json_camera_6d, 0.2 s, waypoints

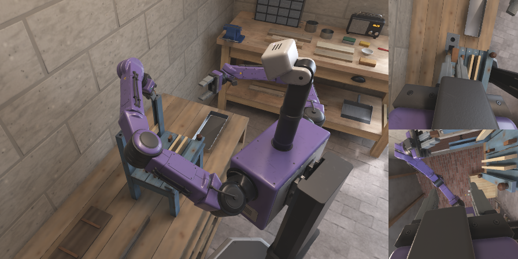R 37 -174 1320, -64 53 -55, 0 72 69, 66. L -182 -140 1218, 21 33 92, 91 29 -31, 11. Base. Camera 1196, 0 -72 -69
{"right": {"position": [0.037, -0.174, 1.320], "rotation": [-0.765, -0.446, 0.465, -0.001, 0.723, 0.691], "gripper": 0.066}, "left": {"position": [-0.182, -0.140, 1.218], "rotation": [0.371, -0.896, 0.243, 0.905, 0.290, -0.311], "gripper": 0.011}, "base": [0.000, 0.000, 0.000]}

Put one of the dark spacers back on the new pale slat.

{"right": {"position": [0.036, -0.174, 1.320], "rotation": [-0.765, -0.445, 0.465, -0.001, 0.723, 0.691], "gripper": 0.066}, "left": {"position": [-0.187, -0.138, 1.229], "rotation": [0.369, -0.898, 0.240, 0.907, 0.290, -0.306], "gripper": 0.000}, "base": [0.000, 0.000, 0.000]}
